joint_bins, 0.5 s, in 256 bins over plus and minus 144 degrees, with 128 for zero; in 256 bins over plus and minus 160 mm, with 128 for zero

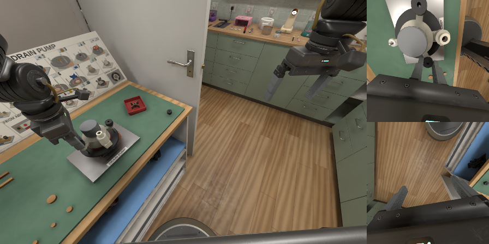R joints -29 140 53 117 -77 42 157, 424 -318 1125, 0 0 -100, 0 100 0, 110. L joints 134 47 -119 136 -73 23 -62, 387 306 1002, 0 0 -100, -83 -55 0, 23. Torso joints 666. Camera 129 -5 1360, 67 -4 -74, -6 -100 0

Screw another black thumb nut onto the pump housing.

128 128 128 128 128 128 128 255 128 128 129 128 128 128 96 34 128
